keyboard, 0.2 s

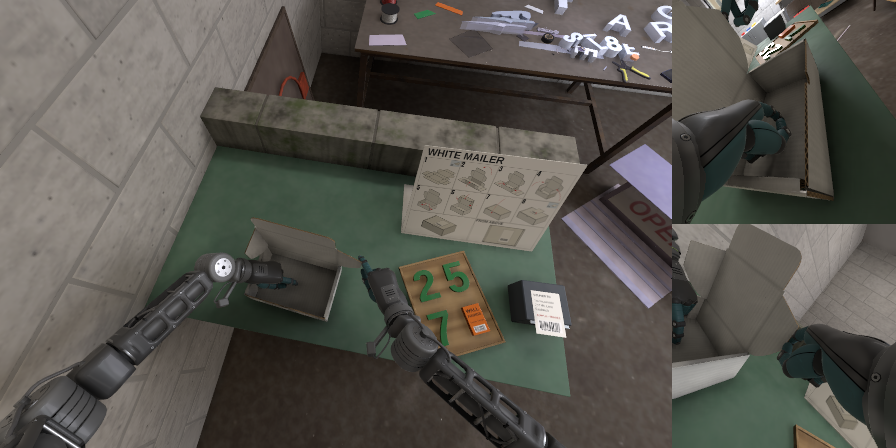R 92 751 175, -11 91 40, -25 -42 87, 0, tips 33 78 94, 27 109 121, 5 41 64, -10 38 58. L -187 868 190, 1 100 0, -98 1 -17, 0, tips 33 -78 95, 27 -109 121, 5 -40 64, -10 -38 59. Base. Head -5 66. Camera 1738, 0 91 41, 100 0 0

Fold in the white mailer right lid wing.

R> a8 s21 index 0 -1 0
